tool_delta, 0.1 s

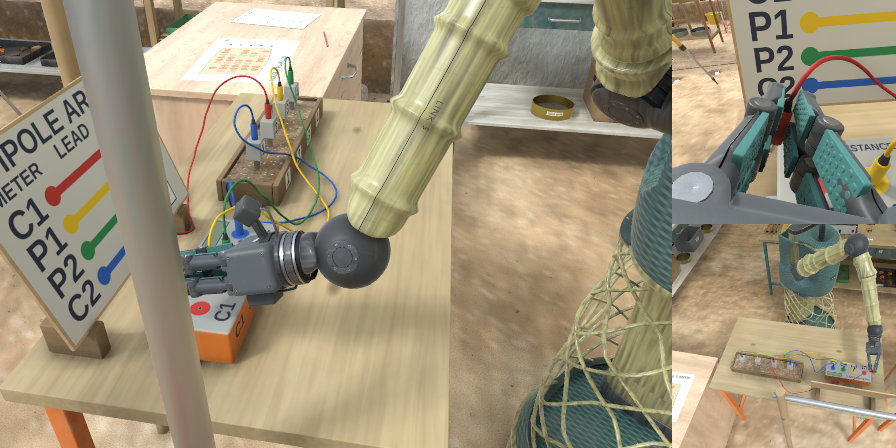R -197 465 567, -94 29 17, 26 34 90, 12. Camera 606, 0 56 83, 100 0 0

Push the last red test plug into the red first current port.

R496515484506523471488
